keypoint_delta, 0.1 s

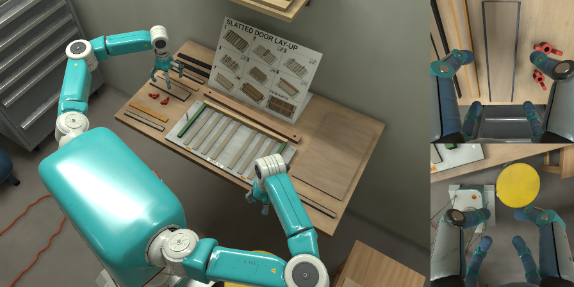R 123 1068 476, 0 100 -1, -2 -1 -100, 46, tips 0 -29 123, 29 0 123, 0 29 123, -29 0 123. L -235 1129 1079, 1 100 0, 19 0 -98, 93, tips 0 53 123, 54 0 123, 0 -54 123, -54 0 123. Base. Camera 2005, -2 84 55, 100 3 0

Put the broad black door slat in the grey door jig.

R500500500500500504500500495t500500500i500500500m500500500r500500500 L501504499497501506499500497t500500500i500500500m500500500r500500500 B500500500
